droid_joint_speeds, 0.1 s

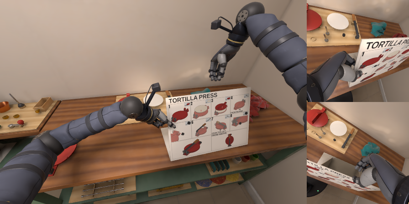R joints 101 36 -71 59 87 -108 22, 595 -280 315, -51 6 -86, 86 9 -51, 21, tips 15 29 124, 21 65 125, 4 65 126, -12 66 122, -27 68 109. L joints 61 26 -64 116 58 -72 114, 456 -84 156, -25 -79 -56, -86 -8 50, 0, tips 16 -39 124, 18 -53 125, 6 -45 63, -10 -43 56, -22 -42 51. Torso joints 700. Base. Head 0 40. Camera 135 0 561, 76 0 -65, 0 -100 0

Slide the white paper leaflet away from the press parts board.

[-0.19, 0.31, -0.02, 0.69, -0.10, 0.08, -0.13, 0.77, 0.000, 0.000, 0.000, 0.000, 0.000, 0.000, 0.000, 0.000, 0.000, 0.000, 0.000, 0.000, 0.000, 0.000, 0.000, 0.00, -0.01, 0.00, 0.00, 0.00, 0.00, 0.00, 1.00, 0.000, 0.000, 0.000, 0.000, 0.000, 0.000, 0.000, 0.000, 0.000, 0.000, 0.000, 0.000, 0.000, 0.000, 0.000, 0.000, 0.000, 0.000, 0.00, 0.00, 0.00]
